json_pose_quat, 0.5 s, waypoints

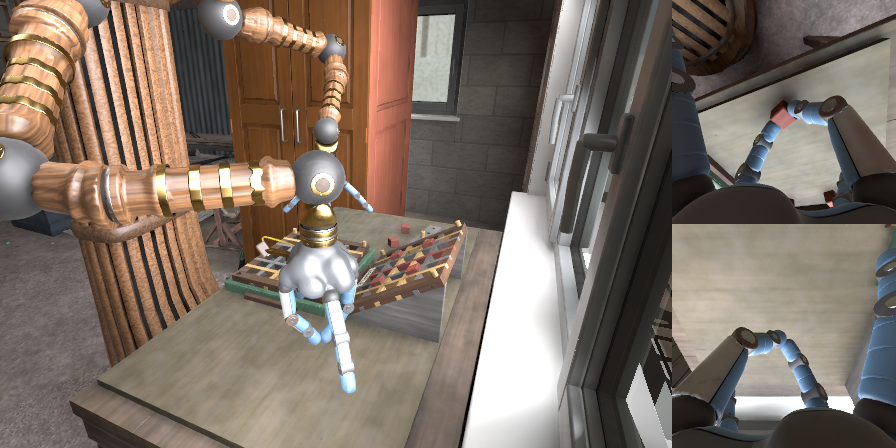R 628 -363 89, 0 -1 -100, 77 64 -1, 0, tips 0 -9 178, 131 0 169, 0 7 178, -131 0 169. L 388 310 44, 0 0 -100, -30 95 1, 22, tips 0 21 179, 143 0 160, 0 -21 180, -145 0 158. Base. Camera 845 -893 531, -31 87 -38, 94 33 -1
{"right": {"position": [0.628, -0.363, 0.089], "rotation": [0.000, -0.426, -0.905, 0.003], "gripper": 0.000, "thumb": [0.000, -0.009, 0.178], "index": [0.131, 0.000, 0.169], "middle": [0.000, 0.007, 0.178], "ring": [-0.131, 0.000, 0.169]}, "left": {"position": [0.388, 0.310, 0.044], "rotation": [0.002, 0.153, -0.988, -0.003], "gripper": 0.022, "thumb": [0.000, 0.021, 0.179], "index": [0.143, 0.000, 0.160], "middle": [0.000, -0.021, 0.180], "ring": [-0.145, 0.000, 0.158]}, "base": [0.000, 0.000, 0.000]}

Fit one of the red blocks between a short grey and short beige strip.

{"right": {"thumb": [0.000, -0.006, 0.176], "middle": [0.000, 0.004, 0.176]}, "left": {"position": [0.389, 0.308, 0.060], "rotation": [0.003, 0.166, -0.986, -0.003], "gripper": 0.005, "thumb": [0.000, -0.004, 0.162], "index": [0.130, 0.000, 0.170], "middle": [0.000, 0.014, 0.154], "ring": [-0.129, 0.000, 0.169]}}
